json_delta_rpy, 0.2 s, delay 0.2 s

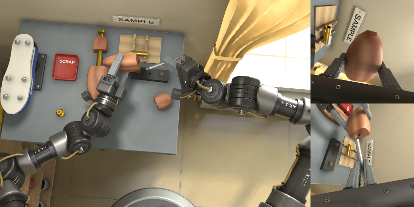R 624 -166 183, 72 49 -50, 50 13 85, 9. L 661 -30 146, 84 -55 -3, 16 19 97, 70. Base. Camera 255 -38 1286, 22 -6 -97, -20 -98 1

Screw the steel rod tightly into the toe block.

{"right": {"position": {"x": 5.5, "y": 2.6, "z": -2.2}, "rotation": {"roll": -3.2, "pitch": -1.2, "yaw": -5.4}, "grip": 0.00}, "left": {"grip": 0.55}}
